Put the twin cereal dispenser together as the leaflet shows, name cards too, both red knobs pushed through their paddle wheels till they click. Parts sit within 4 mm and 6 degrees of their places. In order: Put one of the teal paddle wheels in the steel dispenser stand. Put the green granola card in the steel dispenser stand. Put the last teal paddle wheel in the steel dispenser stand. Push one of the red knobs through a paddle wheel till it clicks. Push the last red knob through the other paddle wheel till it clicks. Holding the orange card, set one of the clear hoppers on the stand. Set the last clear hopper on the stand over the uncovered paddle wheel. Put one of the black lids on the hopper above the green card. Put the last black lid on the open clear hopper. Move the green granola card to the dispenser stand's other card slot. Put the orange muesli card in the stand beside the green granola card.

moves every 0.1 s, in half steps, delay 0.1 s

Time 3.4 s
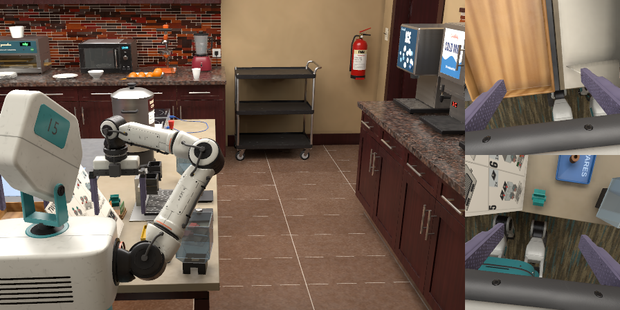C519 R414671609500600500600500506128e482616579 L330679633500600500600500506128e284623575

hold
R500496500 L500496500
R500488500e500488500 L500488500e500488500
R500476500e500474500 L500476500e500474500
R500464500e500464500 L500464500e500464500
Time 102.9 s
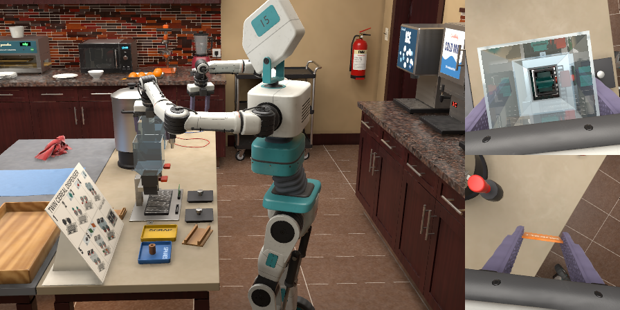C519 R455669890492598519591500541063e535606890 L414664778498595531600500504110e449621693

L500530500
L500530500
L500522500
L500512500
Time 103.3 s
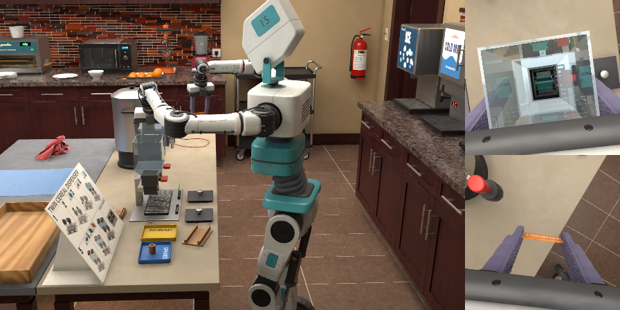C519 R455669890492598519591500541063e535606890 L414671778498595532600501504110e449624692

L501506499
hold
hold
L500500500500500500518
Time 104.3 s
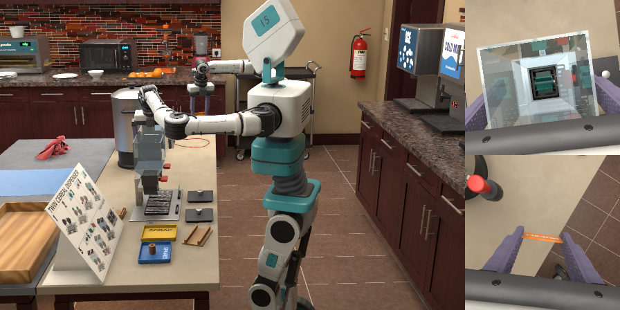C519 R455669890492598519591500541063e535606890 L414673778498595532600501504128e449625692

hold
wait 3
L500494506
L500488514e498486513
L500476527
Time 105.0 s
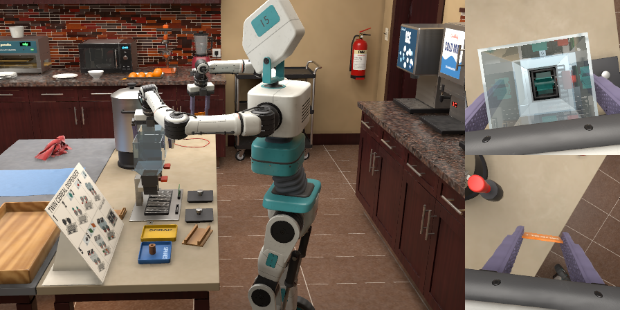C519 R455669890492598519591500541063e535606890 L414672779498595532600500504128e449625692

L497464538
L498454548
L500450552
L504450554
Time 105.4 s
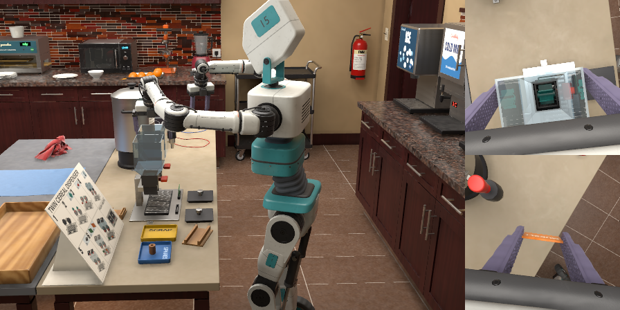C519 R455669890492598519591500541063e535606890 L414664788498595532600500504128e448620700

L512454554499502501500
L536468551496506501500
L565482546494510500500
L591504530492516500500e502490520
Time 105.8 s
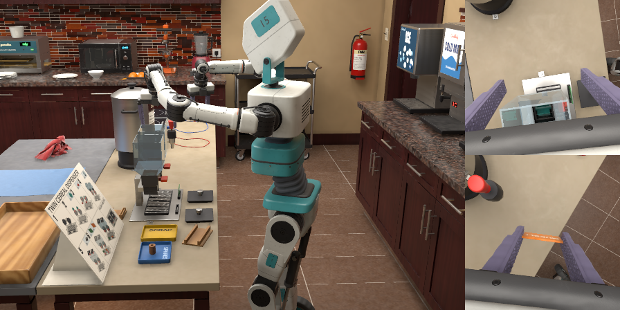C519 R455669890492598519591500541063e535606890 L420656799499596529600501501128e449614713

L607526515489518500500e501496501
L608550495489520500500
L597568478487520501500
L579586462487520501500
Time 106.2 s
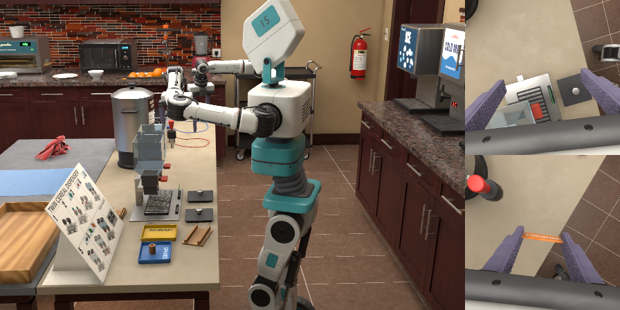C519 R455669890492598519591500541063e535606890 L442663801502598521599501487128e449614714

L568598453489520500500
L553606448489520500500
L543610446487520501500e497542473
L534614446486520502500
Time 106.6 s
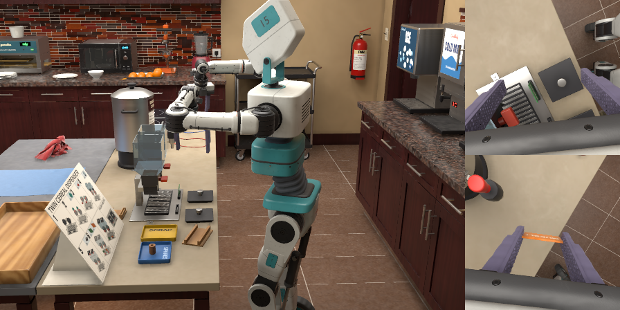C519 R455669890492598519591500541063e535606890 L456685790503599512596501472128e448624708

L527612447487518504500
L521602453489518502500
L518588458491516503500
L512562472494510503500
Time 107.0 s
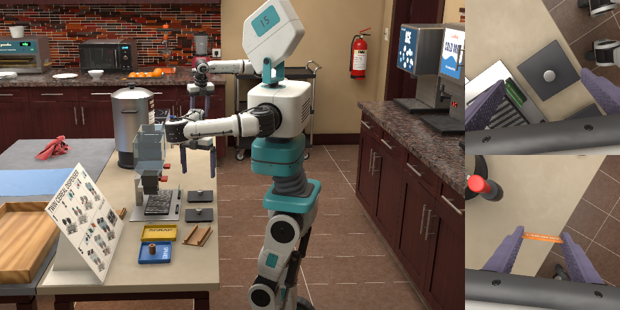C519 R455669890492598519591500541063e535606890 L461708779501600503591500459128e448634704

L506536483496506501500
L502516493
hold
hold
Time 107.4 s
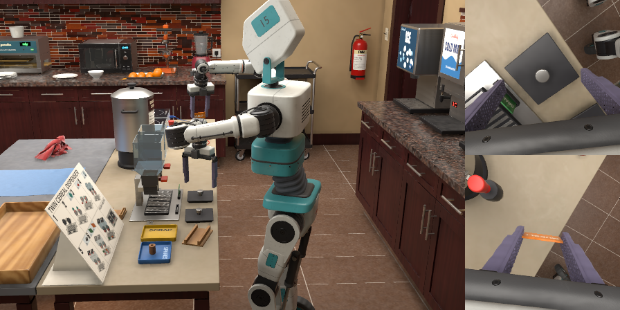C519 R455669890492598519591500541063e535606890 L463716776500600500589500455128e449638703

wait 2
L500512500500500500460
L500524500500500500460
L499536499500500500460e503514503
L499542499e503514503
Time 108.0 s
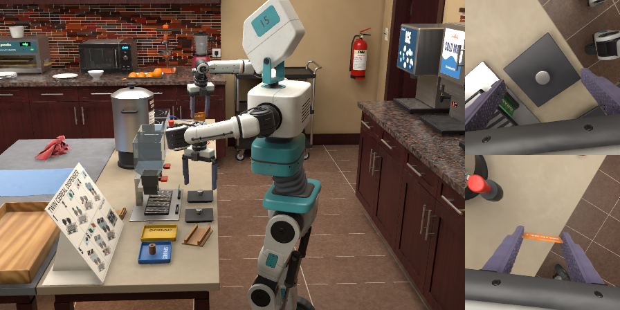C519 R455669890492598519591500541063e535606890 L463719776500600500589500455120e449640703

L499536499500502500460
L499522499500502500470
L500510500
hold
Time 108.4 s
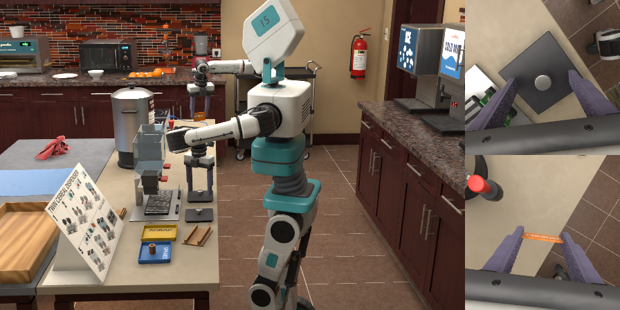C519 R455669890492598519591500541063e535606890 L462726776500600500589500455086e450642703

hold
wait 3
L500500500500500500460
L500500500500500500460
L500500500500500500460
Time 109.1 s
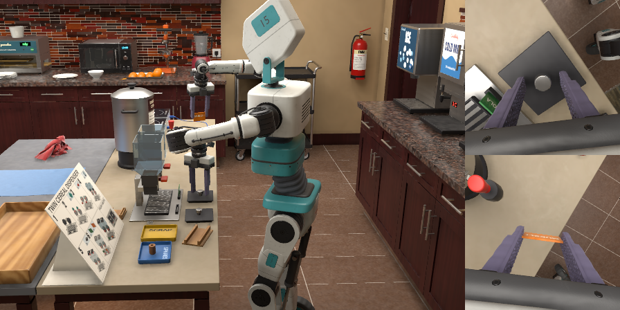C519 R455669890492598519591500541063e535606890 L462726776500600500589500455058e450643703

L500500500500500500460
L500500500500500500469
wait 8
L500492500
L500482500
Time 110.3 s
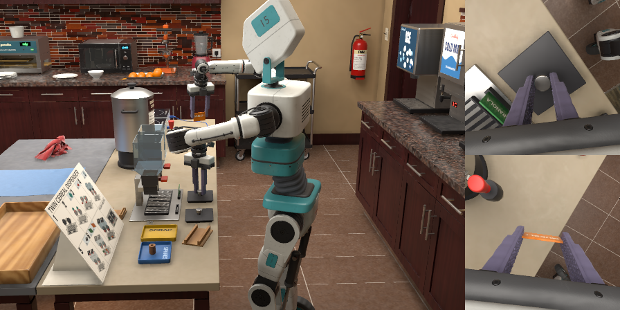C519 R455669890492598519591500541063e535606890 L462726776500600500589500455026e450643703

L500462500
L500442500
L497420500
L497402500
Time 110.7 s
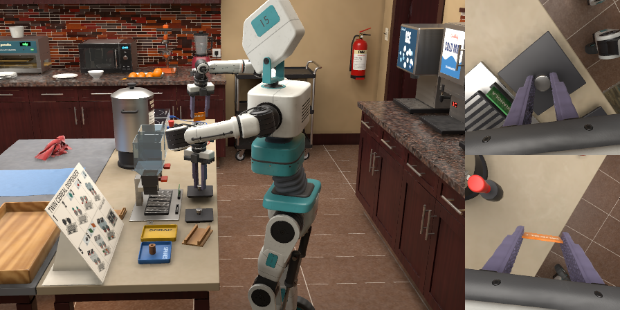C519 R455669890492598519591500541063e535606890 L462718776500600500589500454026e449639702

L497390500e494438497
L494384500
L492380500
L489378500
